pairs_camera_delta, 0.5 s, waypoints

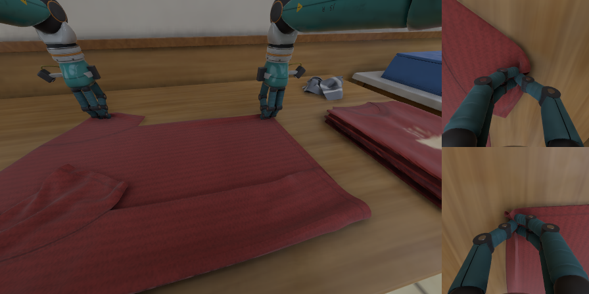R 139 -106 465, 0 74 67, 24 65 -72, 0, tips 0 -4 146, 12 6 147, -12 7 146. L -366 -104 462, 0 74 67, -21 -65 73, 0, tips 0 7 146, 12 -3 147, -12 -4 147. Base. Head 0 42. Camera 1051, 0 -74 -67

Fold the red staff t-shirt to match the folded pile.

R: position x=+1 y=-7 z=-10 rotation rx=-0.1 ry=+0.0 rz=+0.0 thumb thumb_x=+0 thumb_y=+28 thumb_z=-19 index index_x=+0 index_y=-21 index_z=-11 middle middle_x=+0 middle_y=-22 middle_z=-11 | L: position x=+0 y=-18 z=-25 rotation rx=-0.6 ry=+0.3 rz=-0.3 thumb thumb_x=+0 thumb_y=-28 thumb_z=-18 index index_x=+0 index_y=+21 index_z=-12 middle middle_x=+0 middle_y=+23 middle_z=-13 | base forward=+0 left=+0 turn_left=+0.0
